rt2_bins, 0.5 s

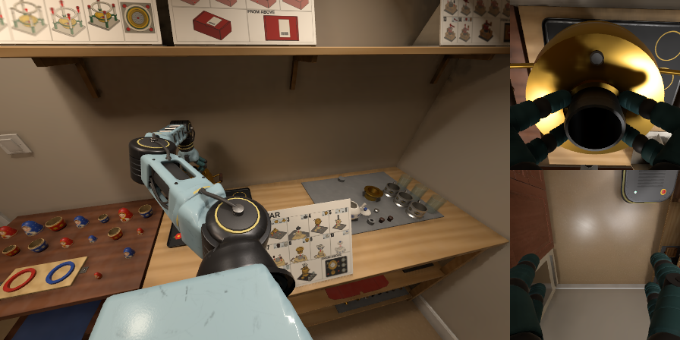R 329 -477 1268, 0 0 -100, 0 100 0, 112, tips 19 -66 131, 19 66 131, -19 66 131, -19 -66 131. L -82 761 1041, 0 1 -100, 100 0 0, 41, tips 19 29 113, 19 -29 114, -19 -29 114, -19 29 114. Base. Head 78 36. Camera 68 87 1519, 17 79 -59, 98 -21 0

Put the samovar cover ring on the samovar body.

0 128 127 128 128 128 128 0 128 128 128 128 128 128 128 128 128 128 128 128 128 128 128 128 128 128 124 128 140 135 128 111 138 128 110 138 128 145 138 128 128 128 128 128
